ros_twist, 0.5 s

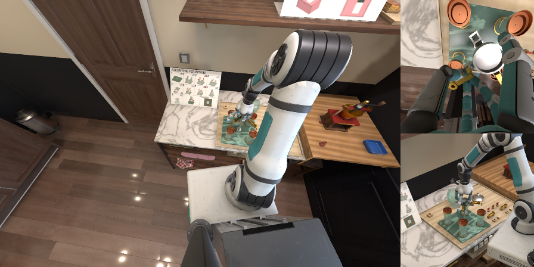R 499 -148 1092, -1 2 -100, -89 -46 0, 10, tips 0 -14 146, 89 -29 145, 7 10 146, -7 10 146, -89 -29 145. Base. Camera 9 178 1792, 50 -6 -86, -13 -99 0

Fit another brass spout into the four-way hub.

twist: {linear: {x: -0.001, y: 0.000, z: -0.022}, angular: {x: 0.02, y: 0.00, z: 0.00}}
gripper: {position: 0.000}
thumb: {thumb_x: 0.000, thumb_y: 0.000, thumb_z: 0.000}
index: {index_x: 0.000, index_y: 0.000, index_z: 0.000}
middle: {middle_x: 0.000, middle_y: 0.000, middle_z: 0.000}
ring: {ring_x: 0.000, ring_y: 0.000, ring_z: 0.000}
little: {little_x: 0.000, little_y: 0.000, little_z: 0.000}
cmd_vel: {linear: {x: 0.000, y: 0.000}, angular: {z: 0.000}}
